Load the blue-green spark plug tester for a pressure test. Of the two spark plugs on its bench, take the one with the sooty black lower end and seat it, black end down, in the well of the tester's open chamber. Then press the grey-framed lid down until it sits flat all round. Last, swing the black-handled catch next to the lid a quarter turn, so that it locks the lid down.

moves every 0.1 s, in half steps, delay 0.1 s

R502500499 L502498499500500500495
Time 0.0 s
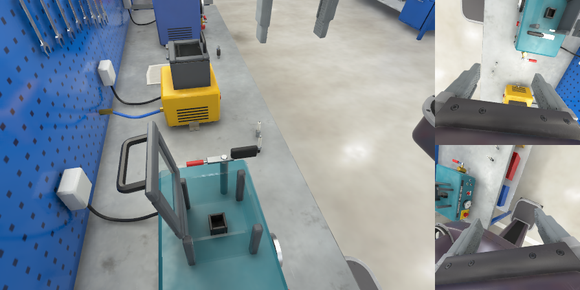C546 R638542378459591504572529563094e688450325 L532543357501600500401501484094e581450324

L506514506504498507500
L508540514512494516489
R503498501 L513566523521490525500
L518584531529486530492
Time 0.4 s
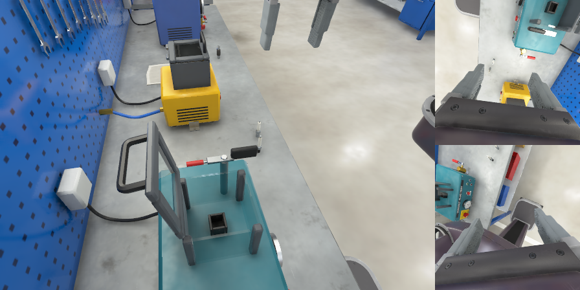C546 R638542378459591504572529563094e688450325 L533551360490599507402492480082e582450324

Re500498500 L523592535533486529500e492518514
Re500496500 L523594535534486527493e478532529
L524596534534486522500
Re498498501 L527596535535486517493e445560569
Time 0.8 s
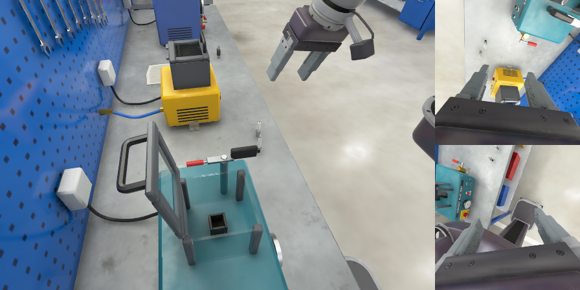C546 R638542378459591504572529563094e688450325 L536569366472593525407480468067e579454328

Re497498502 L531596538534488511500e439580583
Re498498501 L532598535530490504494e439598590
L531600533527490498500
L531600533525492495495
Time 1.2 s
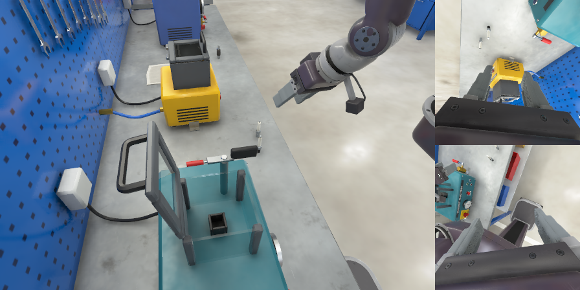C546 R638542378459591504572529563094e688449326 L542591374463583541412483456054e566470345

L528600532521492492500
L523600533518494492496
L514600536514494492500
L505600541512496493500
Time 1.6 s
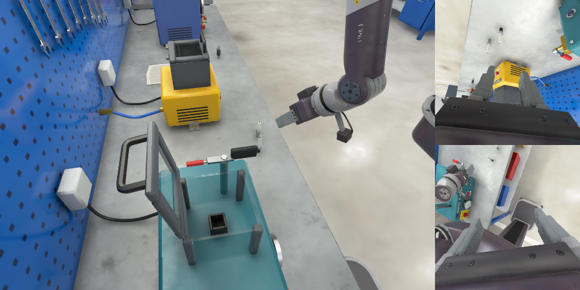C546 R638542378459591504572529563094e688449326 L547612381464578551414494449045e560496361

L495596544509496495500
L486590545505498497500
L482574540
L483556531502500499500
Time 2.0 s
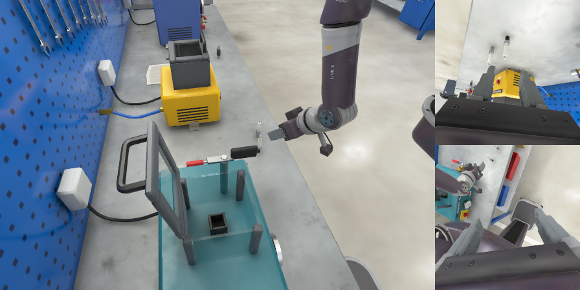C546 R638542378459591504572529563094e688449325 L544634392465577554415499447045e558522370

L489534518
L494512506
L500500500
hold
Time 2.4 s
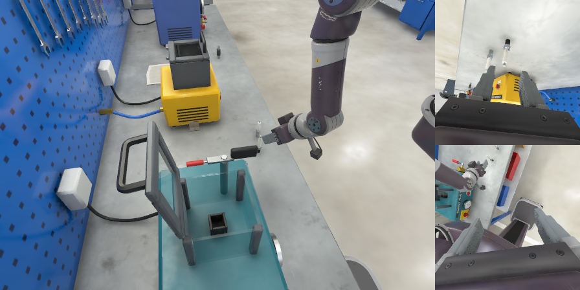C546 R638542378459591504572529563094e688449326 L542639394466576555415500447045e557526371

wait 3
L501498497
hold
hold
L503500501
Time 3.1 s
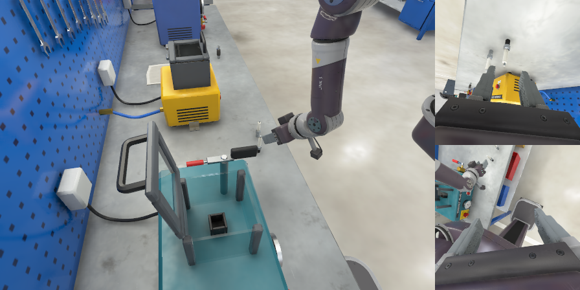C546 R638542378459591504572529563094e688449326 L543639394466576555415500447045e557526371

L499514510
L494528522500502500500
L488538532
L484540537500502500500
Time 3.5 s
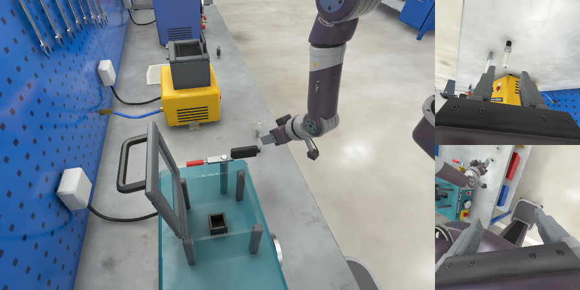C546 R638542378459591504572529563094e688449326 L542643398466576555415500447045e557529372

L483536535
L483528531
L484522525
L488518519
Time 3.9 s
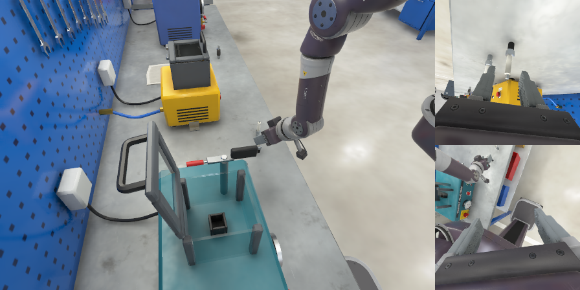C546 R638542378459591504572529563094e688449326 L538651405466576555415500448045e557537373

L494510510
hold
hold
L501496497500500500460
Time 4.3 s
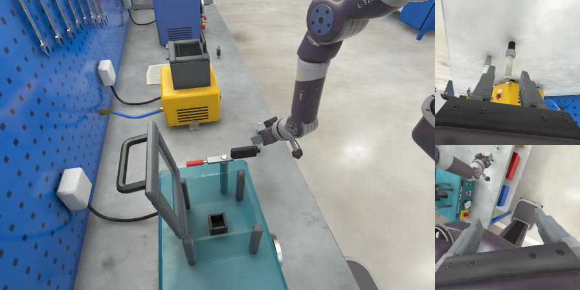C546 R638542378459591504572529563094e688449326 L536653408466577555415500448045e556539374

L501496497500500500460
L502498499500500500476
hold
hold
hold
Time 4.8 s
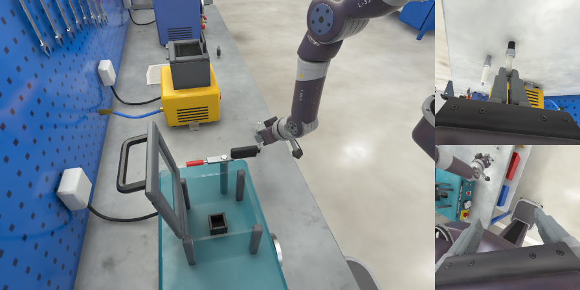C546 R638542378459591504572529563094e688449326 L536653407466577555415500448010e556539374

L499470491500498500500
L495440484500496500500
L491416475500494500500
L487402466500492500500
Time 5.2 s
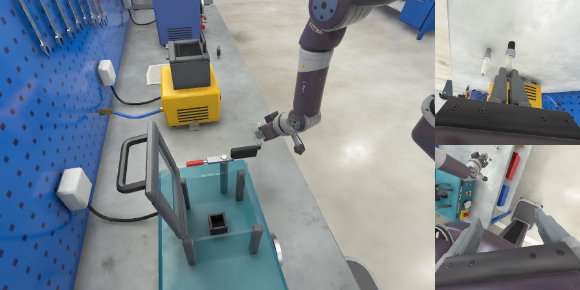C546 R638542378459591504572529563094e688449326 L535645406466577554416500446010e556533373

L482394457500490500500
L480398449501488502500
L476402442501484502500
L473406437500482500500
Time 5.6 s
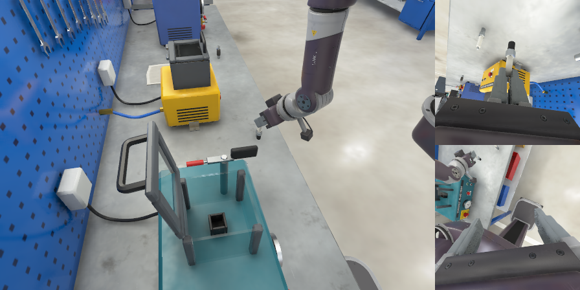C546 R638542378459591504572530563094e688449326 L532623396461577551420500440010e554512367

L470410432500480500500
L471412429500478500500
L470414427500476500500
L469414426499476503500
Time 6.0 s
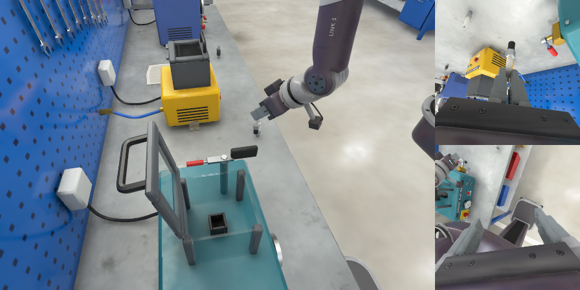C546 R638542378459591504572529563094e688449326 L525604382455577545430501429010e553493355

L469414426499476503500
L471414425498474501500
L471414425500472500500
L470414423500472500500
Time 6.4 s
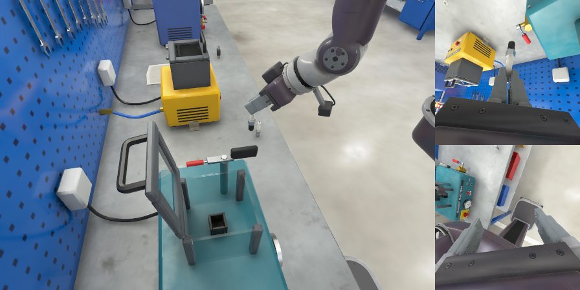C546 R638542378459591504572529563094e688449326 L519587366447577536444500417010e558476341

L468420419498472501500e546436439
L465426414498470501500e541444447
L461436407498466501500
L459448401498462501500
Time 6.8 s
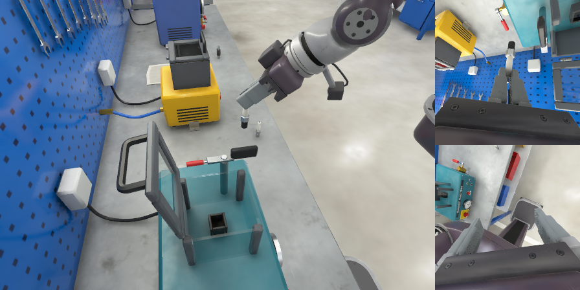C546 R638542378459591504572529563094e688449326 L512570349441577525462501408010e567462327

L458462395498462501500
L457478389500462500500
L458498390500462500500
L461518400498466501500
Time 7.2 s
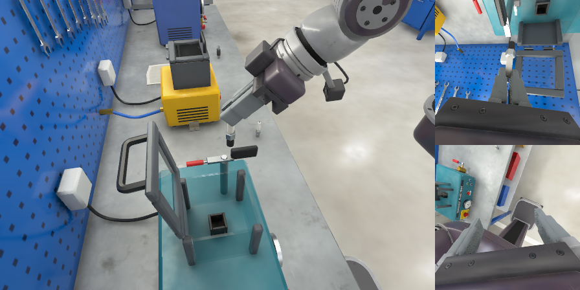C546 R638542378459591504572530563094e688449326 L502564327437577509488501401010e572458320

L471546422498474501500
L481566444498482501500
L491574468498490501500
L498576485
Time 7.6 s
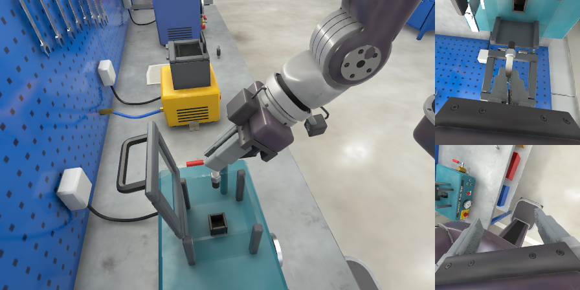C546 R638542378459591504572529563094e688449326 L497575313436577498504501400010e560464315

L503578494498498501500
L505576497
L504566500500498500500
L504554500
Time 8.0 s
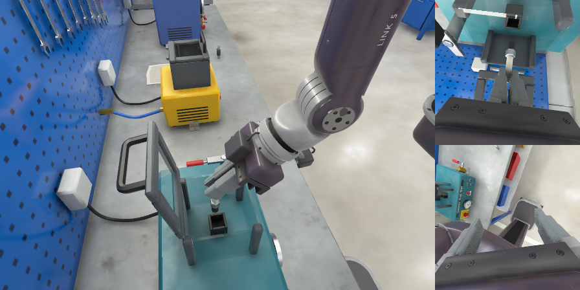C546 R638542378459591504572529563094e688449326 L496592311436577497505500400010e545477314

L504530500
L504510500
hold
hold
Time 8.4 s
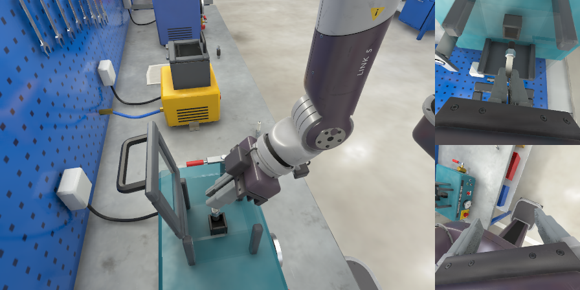C546 R638542378459591504572529563094e688449326 L496597311436577496506500400010e540484313

hold
hold
L503512505500502500500
L505526509
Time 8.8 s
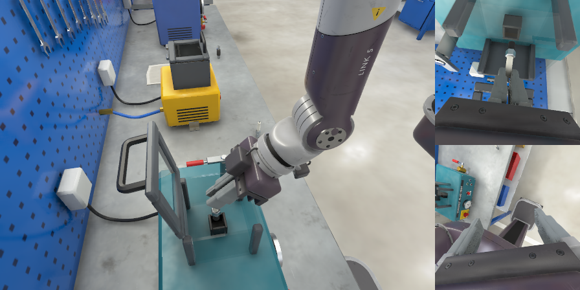C546 R638542378459591504572529563094e688449326 L497598311436577496506500400010e540484313

L504530507
L502528503
L503528501
L504526500
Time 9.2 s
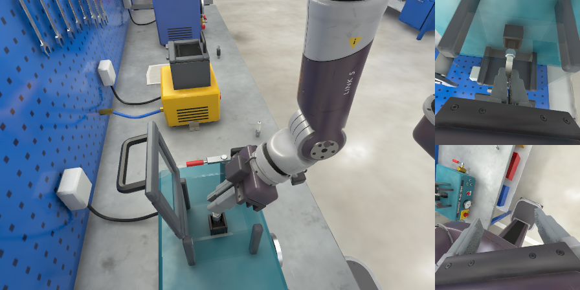C546 R638542378459591504572529563094e688449326 L497605312436577497505500400010e536490314

L504526500
L503524501
L503514501
hold
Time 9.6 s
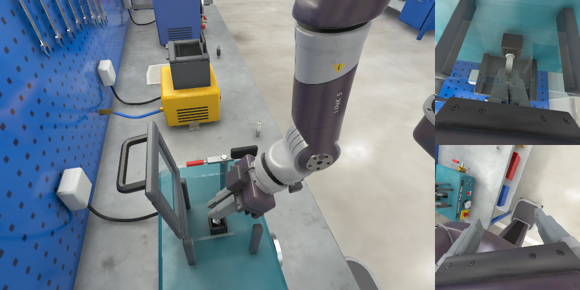C546 R638542378459591504572529563094e688449326 L497610312435576497505500400010e533496314

hold
hold
L504506500501500497520
L504502500
L501476502499500498500
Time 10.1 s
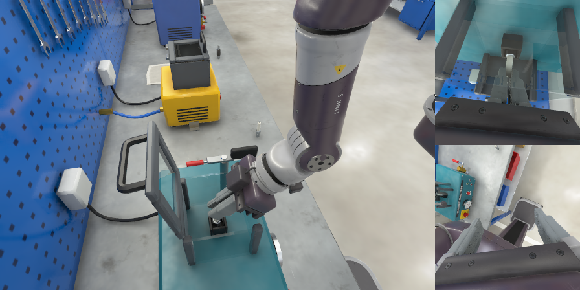C546 R638542378459591504572529563094e688449326 L497610312435576497505500400018e533497314

L501442502497502499500
L503418501494508497500
L503402501487516494500
L500398500478528490500
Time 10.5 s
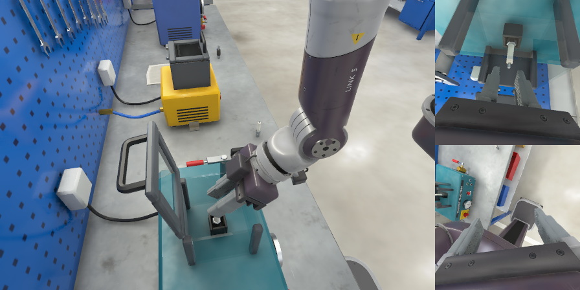C546 R638542378459591504572529563094e688449326 L497600312436577497502498400030e539486314

L496400500470540487497
L493406500467546487500
L492410498466548485500
L487414498466548485500
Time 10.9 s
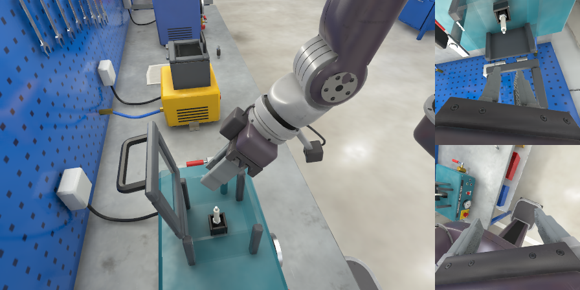C546 R638542378459591504572529563094e688449326 L496579312442581498476480405027e554467315

L480420498467550487500
L469430495469550486500
L460440491469550483497
L447454489471550482500
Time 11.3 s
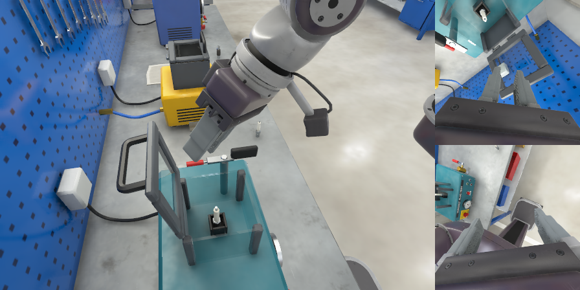C546 R638542378459591504572529563094e688449326 L491563312449586497441463428027e564459315

L437464488474552483500
R500500500 L432474486477550483500
L433482488480548486500
L448496490483538491500
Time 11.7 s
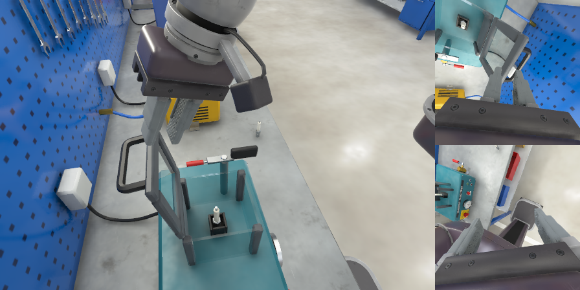C546 R638542378459591504572529563094e688449326 L478555309460592497415462463024e557460314

L466508494488526495500
L485506497494514497500
hold
hold
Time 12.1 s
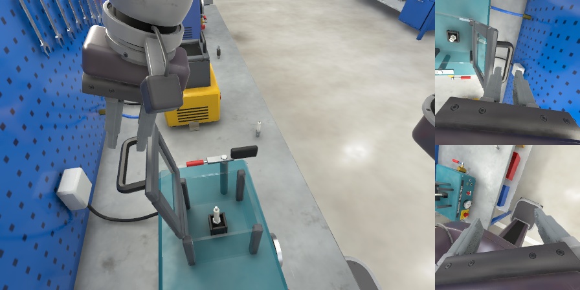C546 R638542378459591504572529563094e688449326 L469556307466594497407466485024e548464313

hold
hold
hold
L501500502
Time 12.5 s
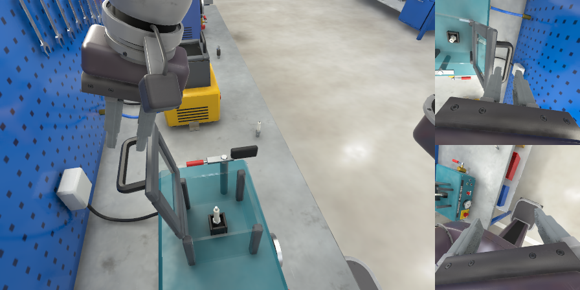C546 R638542378459591504572529563094e688449326 L470555307465594497407465485024e548464313

hold
L504498502
hold
hold
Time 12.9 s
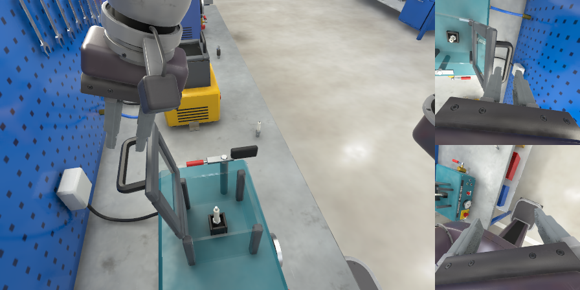C546 R638542378459591504572529563094e688449326 L470556307465594497407465485024e548464313

hold
L495518499
L485538497
L480546498
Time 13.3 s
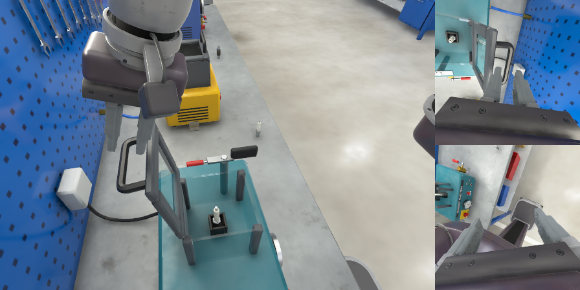C546 R638542378459591504572529563094e688449326 L469558307466594497407466485024e547465313

L483542498
L487536498
L493528500
L498516501
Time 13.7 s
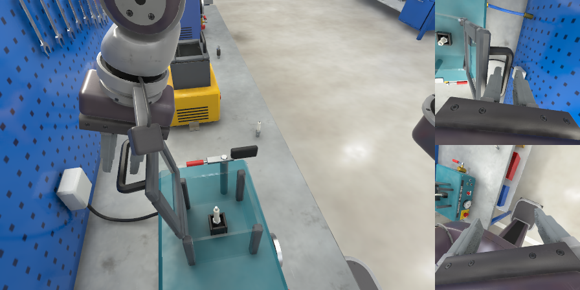C546 R638542378459591504572529563094e688449326 L465568307466594497407466485024e540470313

hold
hold
L502496499498500501476
hold
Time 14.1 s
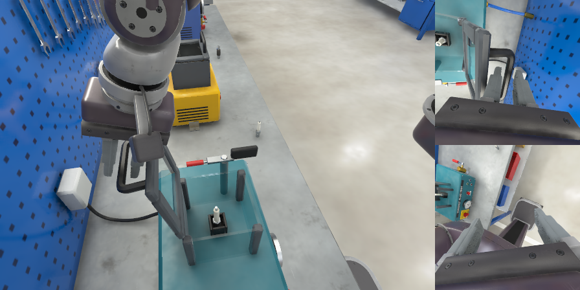C546 R638542378459591504572529563094e688449326 L464569307465594497407465485024e539472313

L501498502
L498498501501500502500
hold
hold
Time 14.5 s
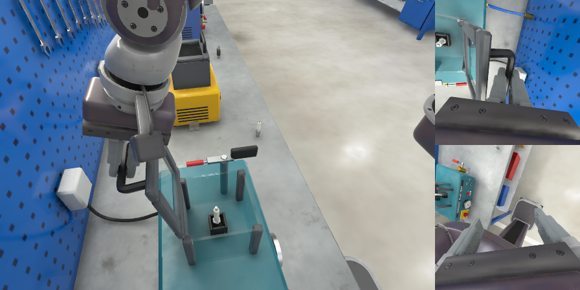C546 R638542378459591504572529563094e688449326 L465569307465594497407465485012e539472313

hold
L524490505500500504500
L549482509501500509500
L575482514501502509500
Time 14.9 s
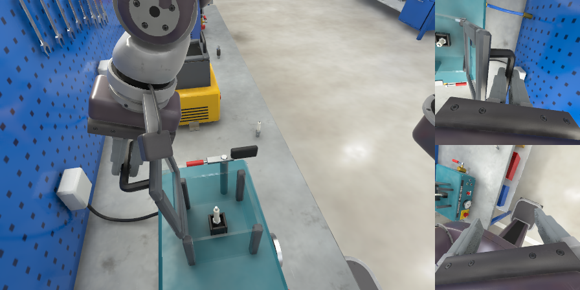C546 R637542377459591504572529563094e688449326 L467568307462592497409462486012e541470313

L592488516501500509500
L601502518500500512500
L598516518500502512500
L591530517502502511500
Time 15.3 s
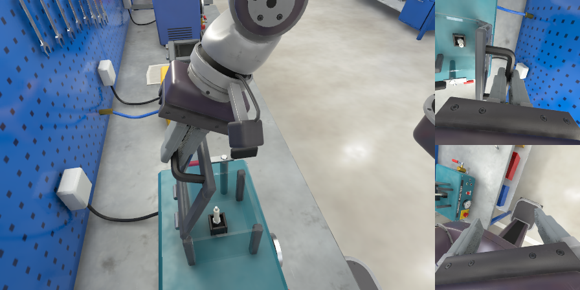C546 R639542378459591504572529563094e688449326 L486566310452588497413452486012e555462314

L582542515502502511500
L577556513500500512500
L569564511500500512500
L554566510499502510500
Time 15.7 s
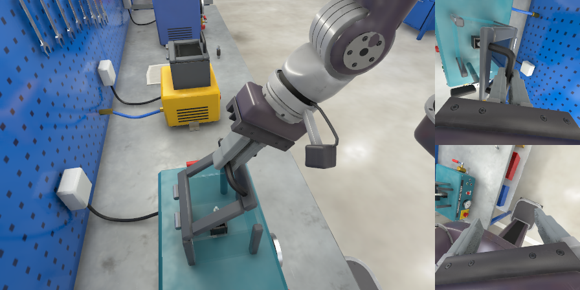C546 R639542378459591504572529563094e688449326 L505577313442582497419443487012e560464315

L539560508501502509500
L524548505500500507500
L515538503499500503500
L508528502501500502500
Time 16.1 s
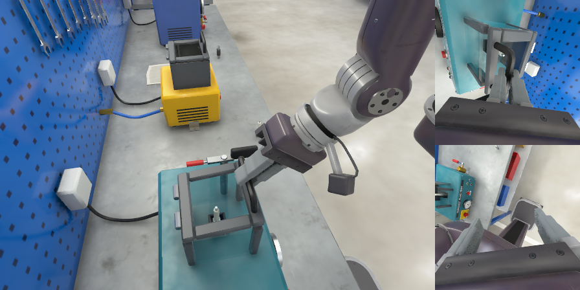C546 R638542378459591504572529563094e688449326 L511587314438578497422438488012e553472315

L506522503501500502500
hold
L503508501
hold
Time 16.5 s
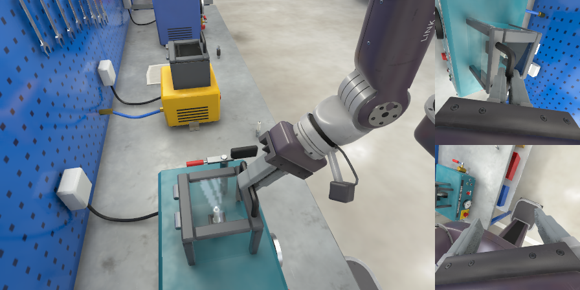C546 R638542377459591504572529563094e688449326 L511590314436577498424436488012e549476316

hold
L503508501501500497514
hold
L498502501
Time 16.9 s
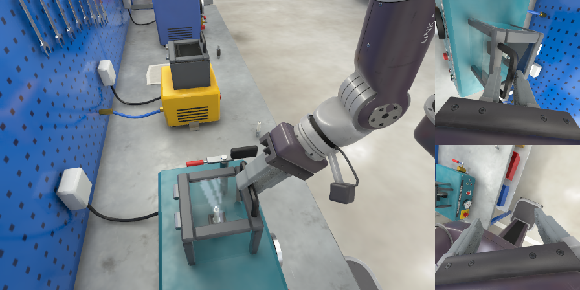C546 R638542378459591504572529563094e688449326 L512591314437577498423437488026e549477315

hold
L505494501
L517478502
L530466504
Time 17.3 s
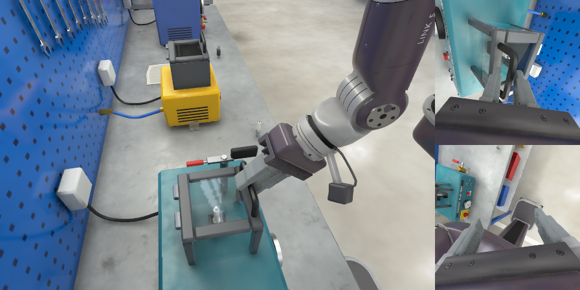C546 R638542378459591504572529563094e688449326 L512591314437578498423437488026e549477315

L540474518500506500500
L543496535500514500500
L535524553500522500500
L521542564500526500474
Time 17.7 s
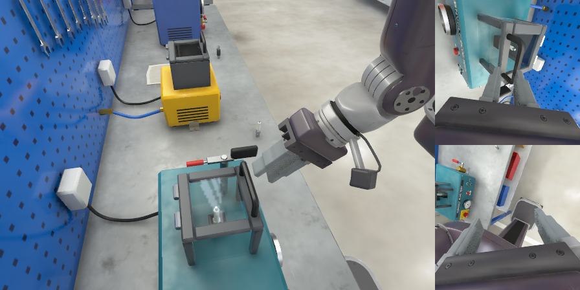C546 R638542377459591504572529563094e688449326 L520587319437578502423437493026e554473317

L499536558500522500500
L484520544500516500500
L487508526
L498500508502504499500
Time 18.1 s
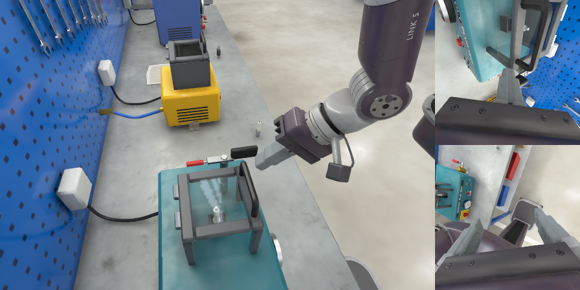C546 R638542378459591504572529563094e688449326 L519594330438578510422437504000e549480325

hold
hold
hold
hold
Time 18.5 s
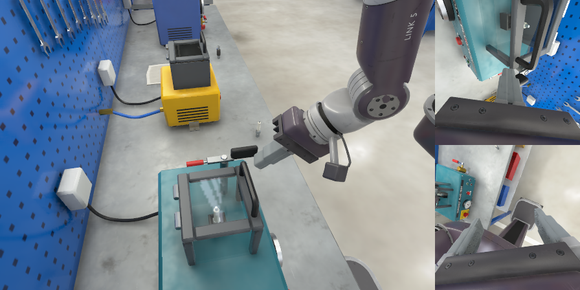C546 R638542378459591504572529563094e688449326 L519594330438578512422438505000e549480325

L500500521500508500500
L496500541500514500500
L490498552500516500500
L482498557501518502500
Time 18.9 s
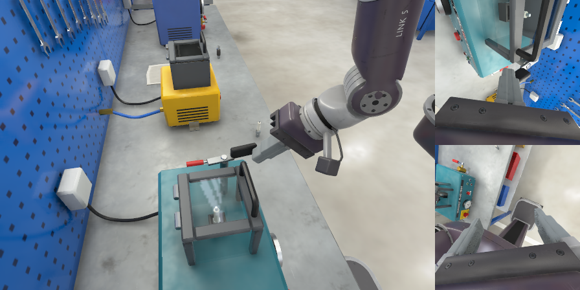C546 R638542377459591504572529563094e688449326 L518594337440578516422438511000e549480329

L473498557501518502500
L469498555500514500500
L468496553500512500500
L466496549501510502500
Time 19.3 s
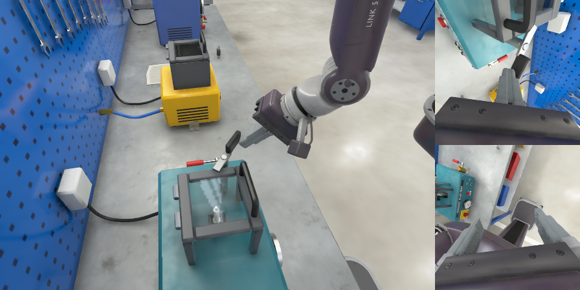C546 R638542377459591504572529563094e688449326 L513594347441578522424438518000e549480333

L463496533
L464498514
L464498502500498500500
L469498499500496500500
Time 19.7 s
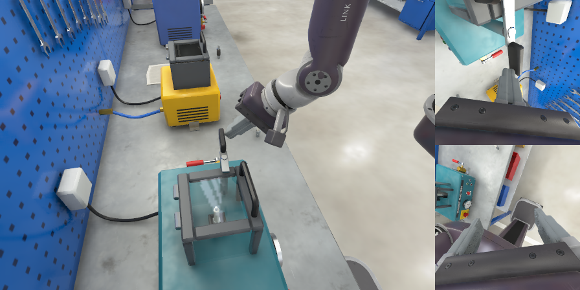C546 R638542378459591504572529563094e688449326 L506594352442578523424438521000e547480335

L474498499
hold
hold
hold
